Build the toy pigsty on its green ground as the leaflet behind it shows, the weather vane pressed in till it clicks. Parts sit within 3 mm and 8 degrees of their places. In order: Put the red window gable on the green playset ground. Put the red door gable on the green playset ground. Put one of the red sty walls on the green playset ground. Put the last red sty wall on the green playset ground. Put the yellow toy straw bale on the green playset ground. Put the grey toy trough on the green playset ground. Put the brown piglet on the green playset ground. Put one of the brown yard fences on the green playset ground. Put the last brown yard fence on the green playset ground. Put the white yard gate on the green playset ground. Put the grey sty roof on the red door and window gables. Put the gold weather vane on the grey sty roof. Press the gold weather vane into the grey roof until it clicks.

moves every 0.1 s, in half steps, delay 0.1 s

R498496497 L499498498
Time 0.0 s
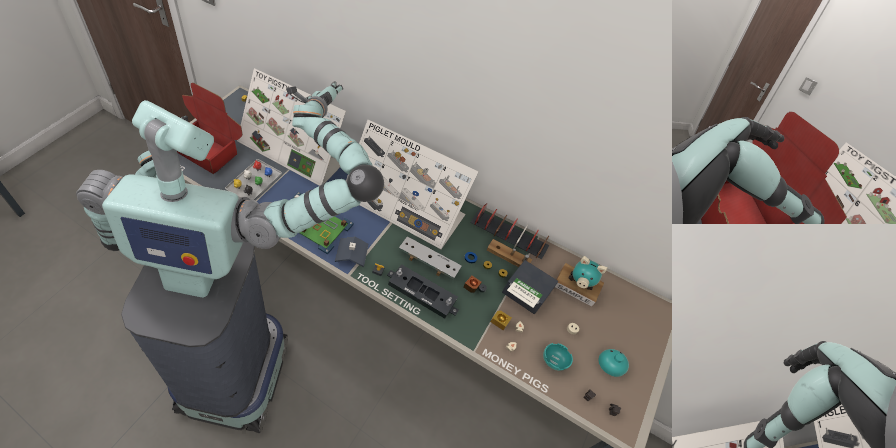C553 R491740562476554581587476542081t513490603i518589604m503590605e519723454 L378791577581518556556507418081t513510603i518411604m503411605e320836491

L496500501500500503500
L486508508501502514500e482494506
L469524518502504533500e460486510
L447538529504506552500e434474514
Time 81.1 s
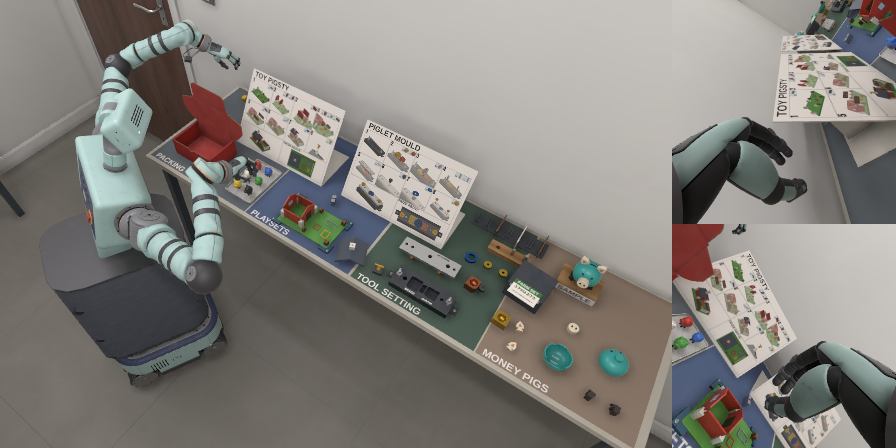C553 R433777509537591518546465582013t512526605i518552605m503553605e414767411 L403791666529593524406522527029t512481605i518440605m503440606e304781643

R454440468510498503500 L521546591510506509500
R467458478508498502500 L512552585508506506500
R483478489 L499570566508506506500
L488588543510506507500
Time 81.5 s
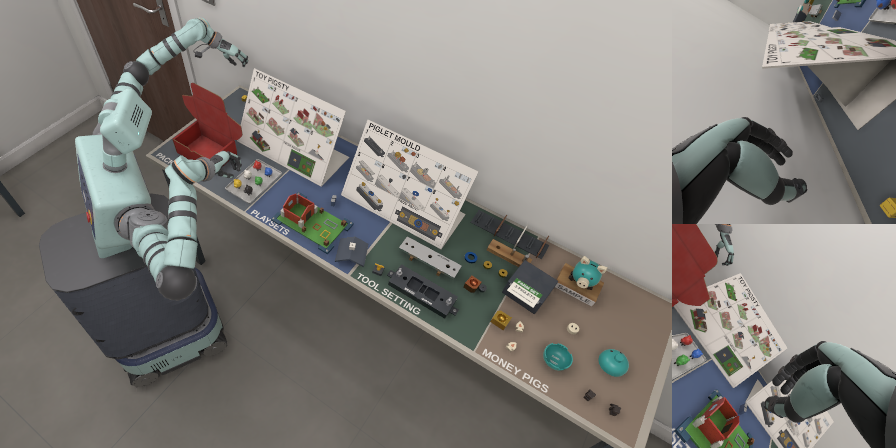C553 R425768505535591524545461581013t512526605i518552605m503553605e403762405 L405804685525593527407515533029t512481605i518440605m503440606e316789644

R498496496 L489598521510506507500
L494604506508506506500
L498604498506506506500
R500498498 L500598496506504506500
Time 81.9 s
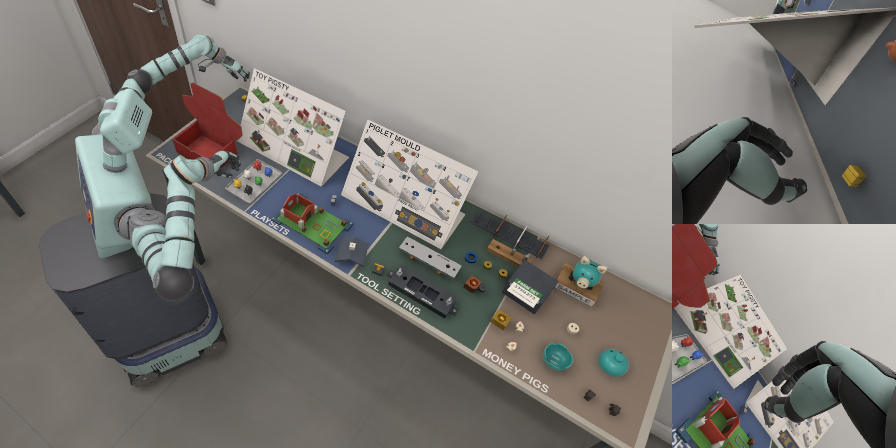C553 R425768505535591524545461581013t512526605i518552605m503553605e402761405 L403827688522593531408509538029t512481605i518440605m503440606e315799644

L498580498504502504500
L498558498
L498532496
L498512496
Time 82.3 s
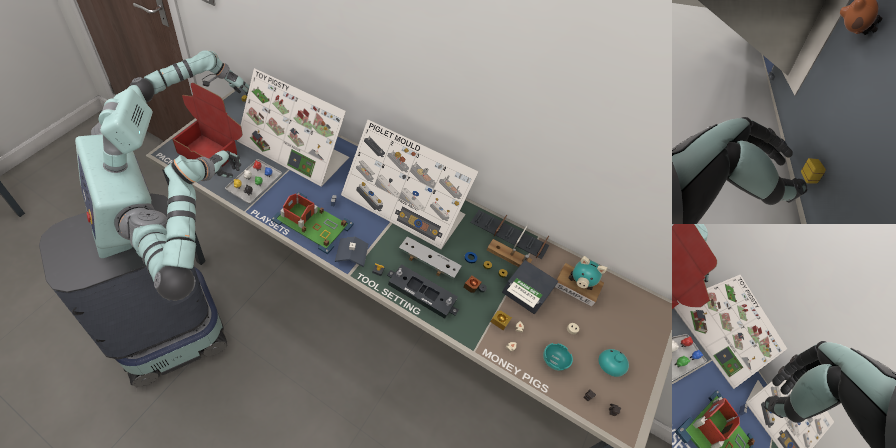C553 R425768505535591524545462581013t512526605i518552605m503553605e403762405 L403841688521592532408507539029t512481605i518440605m503440606e315805643

L498502498
hold
hold
hold
L500506498500502500500
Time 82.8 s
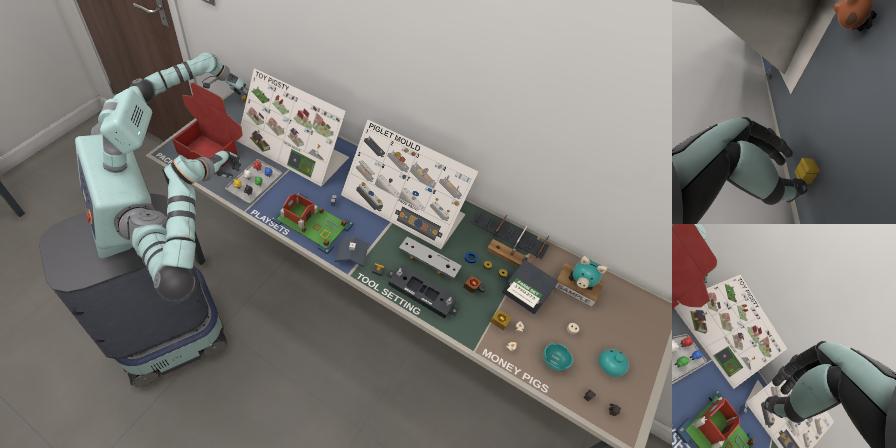C553 R425768505535591524545462581013t512526605i518552605m503553605e403762405 L403842688520592532408507539029t512481605i518440605m503440606e315806643

L500518498t500499500i500502500m500502500e512506499
L500522498500502500500t501495499m500502499
L500516498t500499500m500502500
L498508498
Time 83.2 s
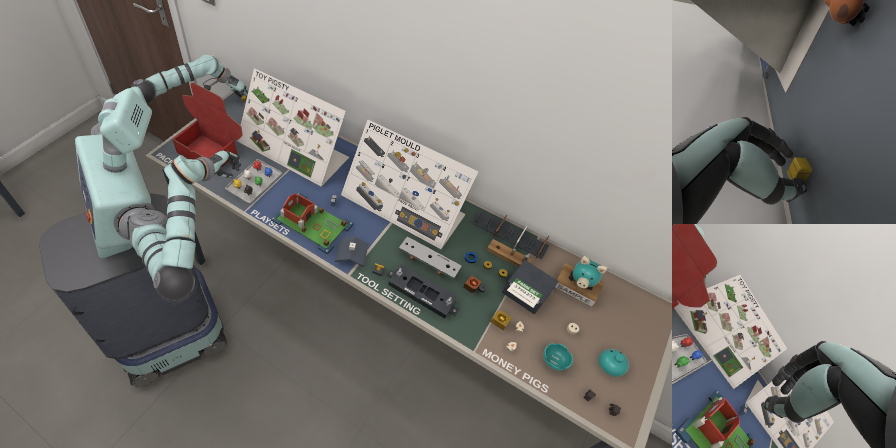C553 R425768505535591524545462581013t512526605i518552605m503553605e403761405 L404846688521593532409507540025t513479604i518441605m503441605e316807643

hold
hold
Lt500498500i500502500m500503500
Lt500495500i500504500m500506500
Li500504500
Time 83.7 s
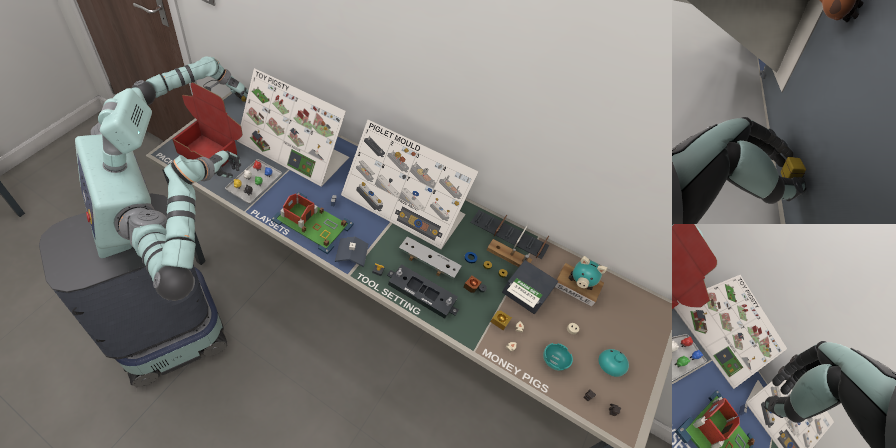C553 R425768505535591524545462581013t512526605i518552605m503553605e403761405 L404847688521593532409507540023t513479604i518443605m503443606e316807643

Lt500495500i500504500m500506500
Lt500496500i500505500m500506500
Lt500501500m500501499
Lt500497499i500501500m501502499
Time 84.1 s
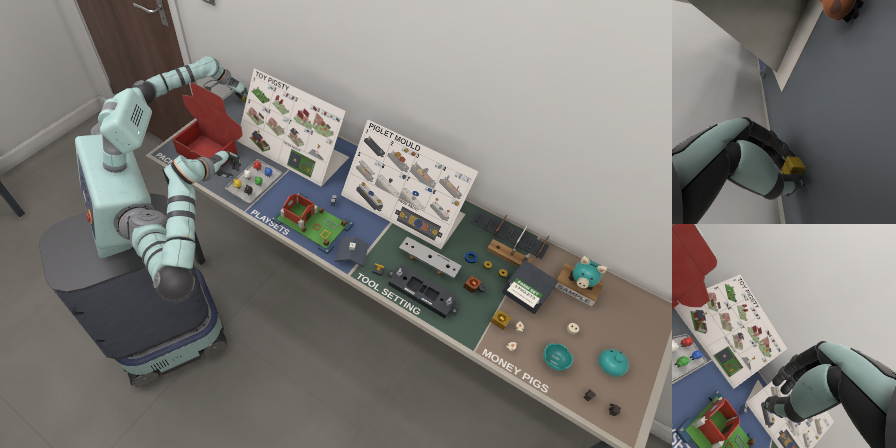C553 R425768505535591524545462581013t512526605i518552605m503553605e403761405 L404847688521593532409507540015t513476605i518447605m503449606e316807643

Lt501489497i500504498m501504498
Lt501483495i500507497m500506498
Lt501482494i500509496m500507497
Li499509497
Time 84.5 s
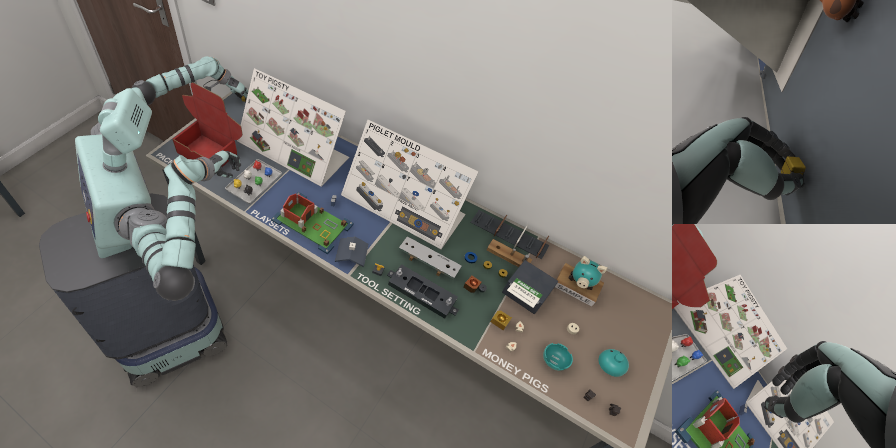C553 R425768505535591524545462581013t512526605i518552605m503553605e403761405 L404847688521593532409507540013t513474604i518448605m503449606e316807643

hold
hold
L498474500t501484495
L500450498
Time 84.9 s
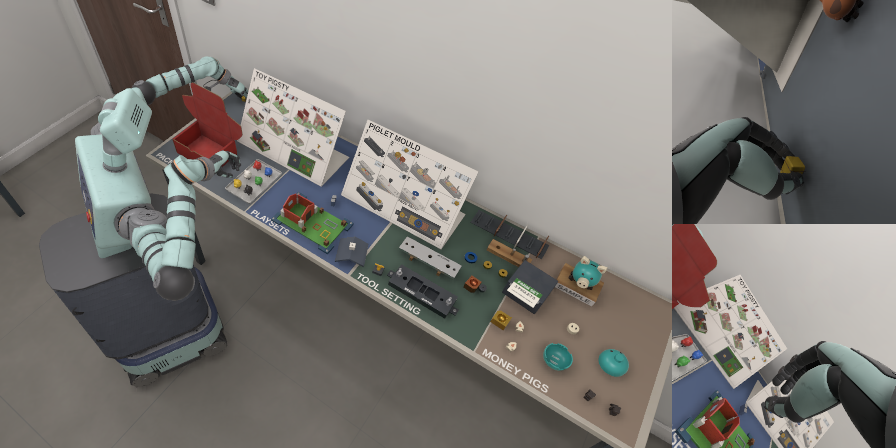C553 R425768505535591524545462581013t512526605i518552605m503553605e403761405 L404847688521593532409507540013t513474604i517448605m503449606e316807643

L498424496
L498404496
L493396490
L485396481
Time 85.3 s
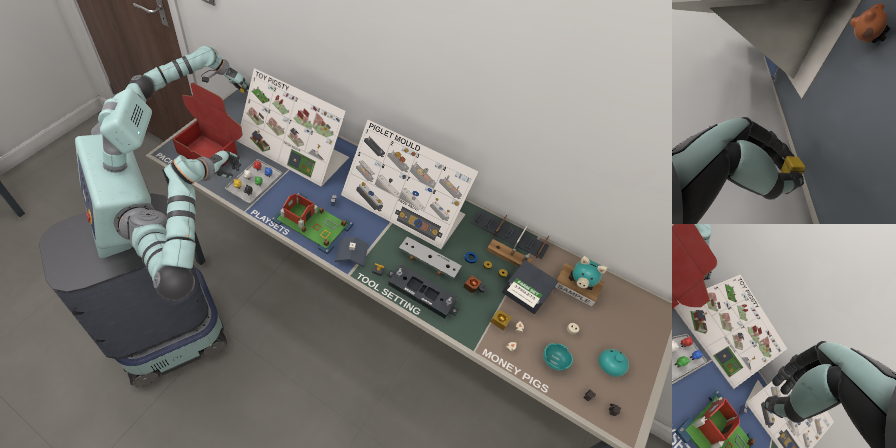C553 R425768505535591524545462581013t512526605i518552605m503553605e403761405 L404829688521593532409507540013t513474604i517448605m503449606e315798644

L474404463
L467416444
L478428425500500502500
L495436414e474456497
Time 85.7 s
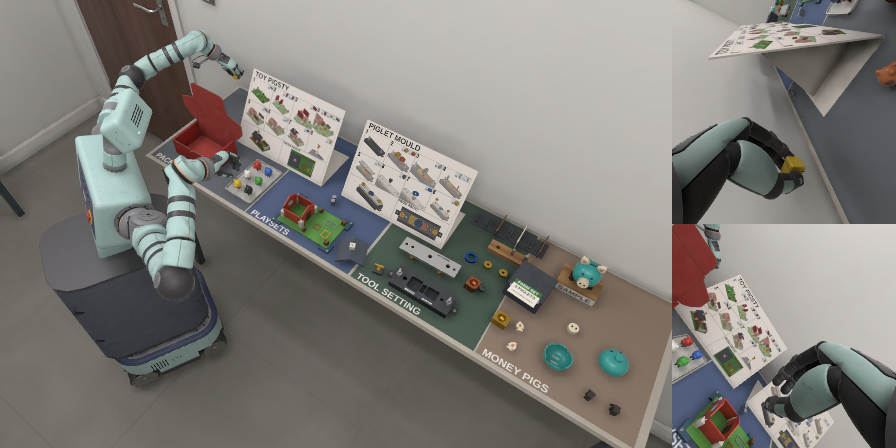C553 R425768505535591524545462581013t512526605i518552605m503553605e403761405 L398810678520592533409506540013t513474604i517448605m503449606e305788644

L509442408
L517444407
L521444407
L521446409
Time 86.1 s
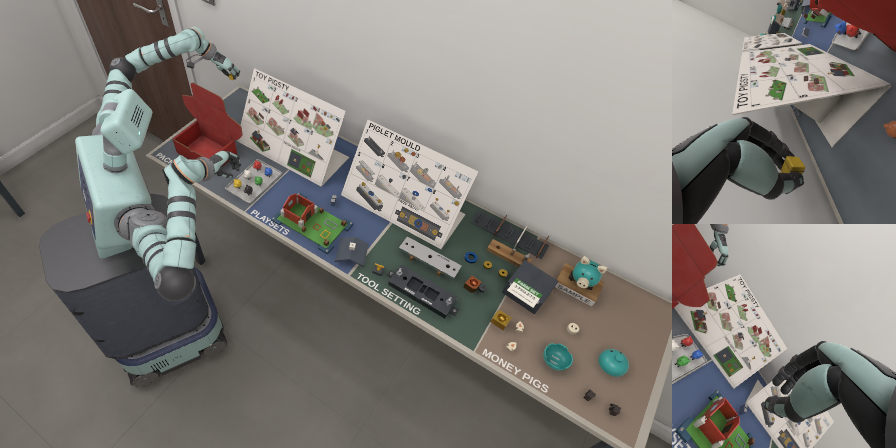C553 R425768505535591524545462581013t512526605i518552605m503553605e403762405 L401798659519592533408505540013t513474604i517448605m503449606e305781644

L521446407
L523446407500500500500
L527450407
L531450408
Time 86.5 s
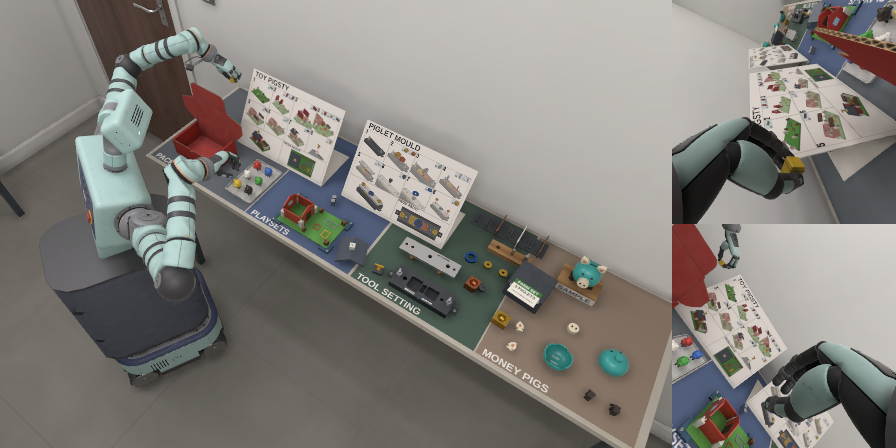C553 R425768505535591524545462581013t512526605i518552605m503553605e403762405 L407787639519592533408505539013t513474604i517448605m503449606e315778643

L533452408
L535454410
L537456410
L539458410500500500500
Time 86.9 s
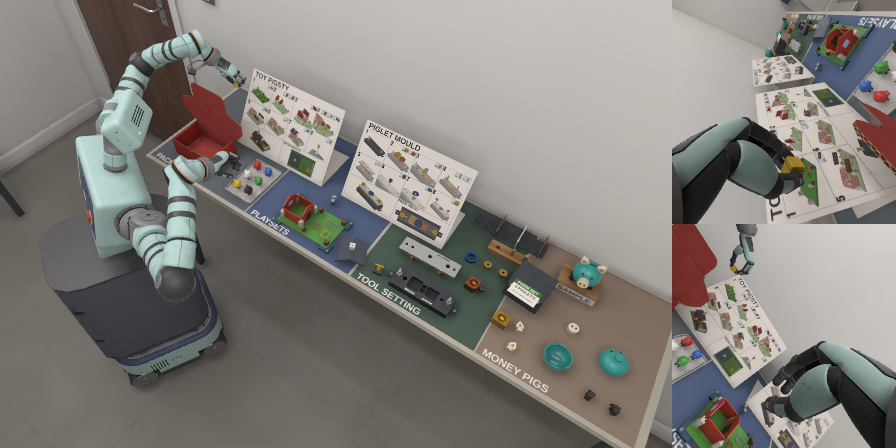C553 R425768505535591524545462581013t512526605i518552605m503553605e403762405 L415777619519592533408505539013t513474604i517448605m503449606e331772640

L541460414
L540466422
L531474440
L520482461
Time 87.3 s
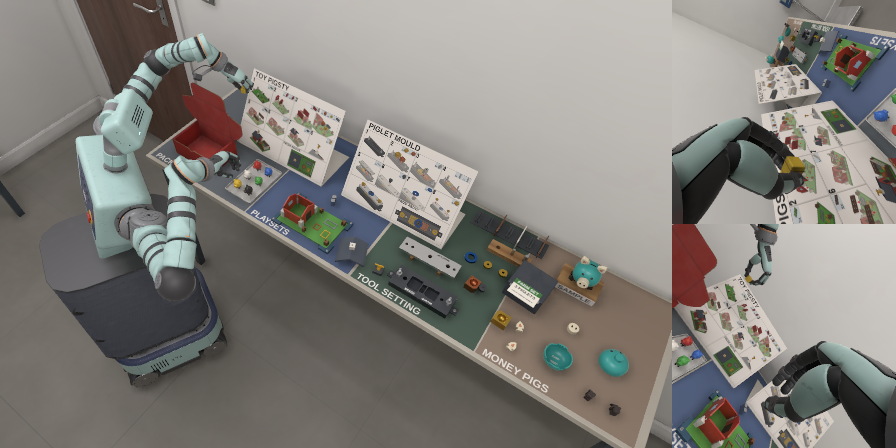C553 R426768504535591524545462581013t512526605i518552605m503553605e403762405 L425770601518592533408504539013t513474604i517448605m503449606e345766633

L509490482
L500494496
hold
hold
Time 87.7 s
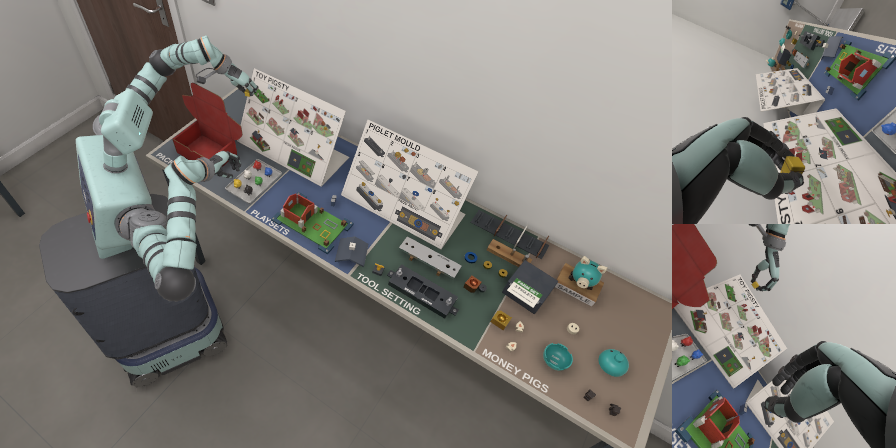C553 R425768504535591524545462581013t512526605i518552605m503553605e403762405 L427768598519592533408505539013t513474604i517448605m503449606e347765631

hold
L498498500500498500500
B500498496
L496496500 B501491483
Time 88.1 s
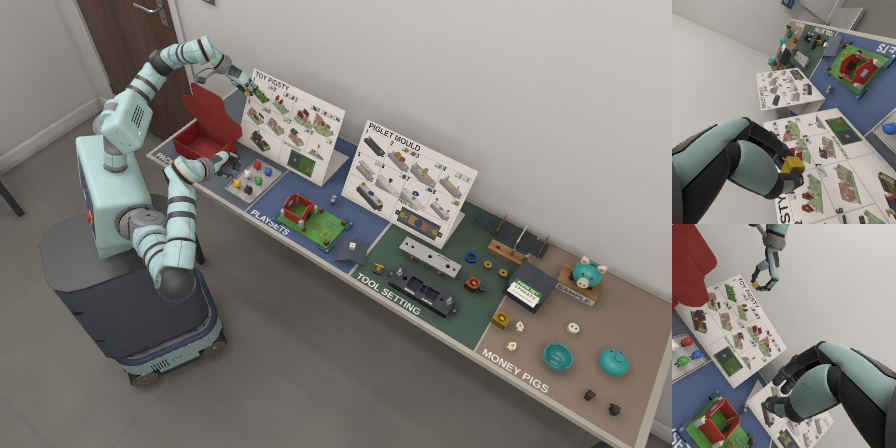C553 R425768504535591523545462580013t512526605i518552605m503553605e403762405 L427768597519592533408505539013t513474604i517448605m503449606e348765631

B503482466
B504474451
B504469441
B504467437
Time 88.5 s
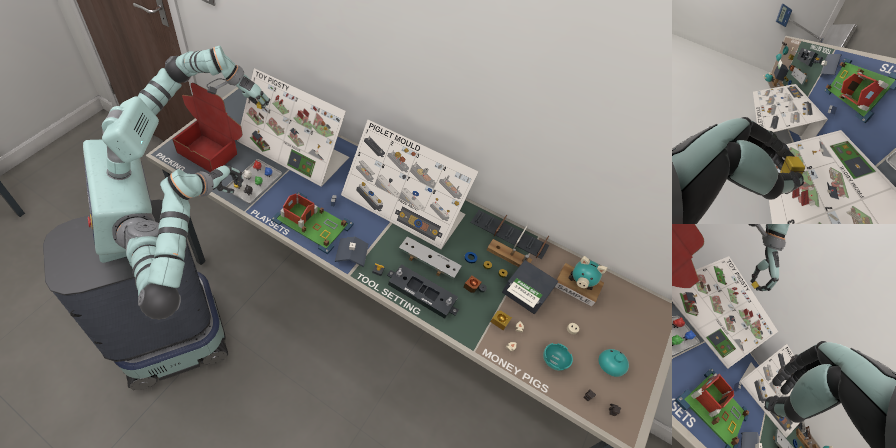C553 R431768480538591518556462573013t512526605i518552605m503553605e394762384 L445768572523593530414505551013t513474604i517448605m503449606e371765616

B504468440
B504473449
B503481463
B501490480
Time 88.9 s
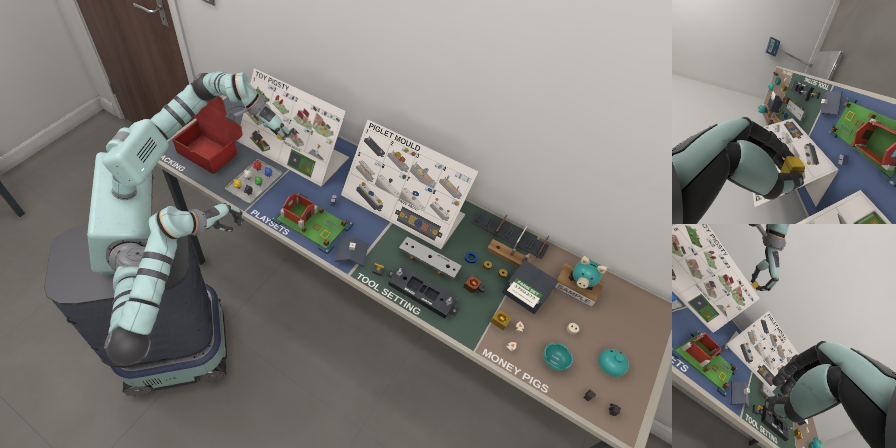C553 R432768451540591513567461564013t512526605i518552605m503553605e382762364 L461768540527592527423504564013t513474604i517448605m503449606e394765596

hold
hold
L497498503t500484494i500509497
hold
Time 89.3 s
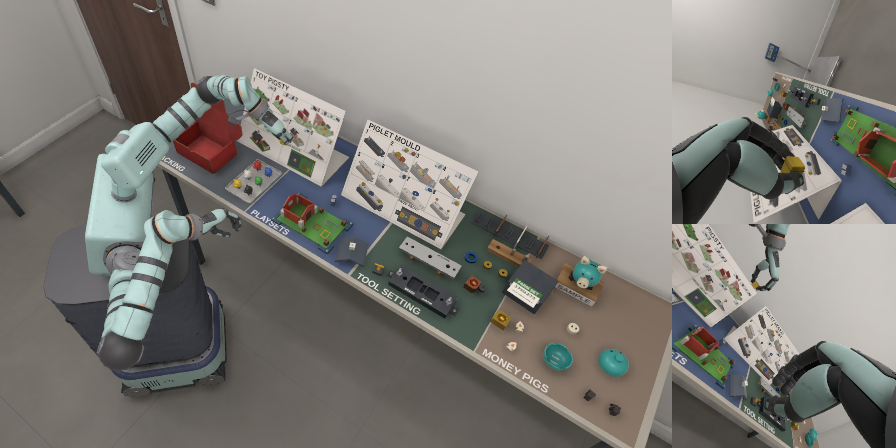C553 R431768451541591512567462563013t512526605i518552605m503553605e381762362 L461768540528593526424505564013t513474604i517448605m503449606e395765595

hold
hold
hold
hold
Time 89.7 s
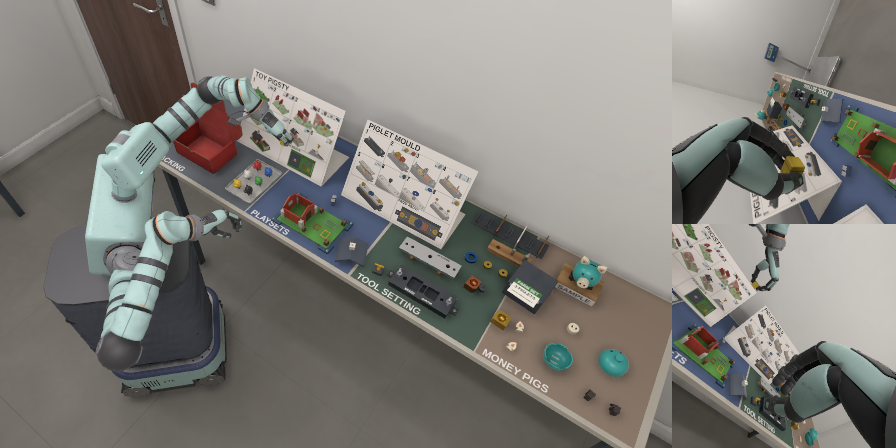C553 R432768450540591512567461563013t512526605i518552605m503553605e380762362 L461768538528592526424505564013t513474604i517448605m503449606e396765594

L506512492
L519530478
L532546465
L542558456
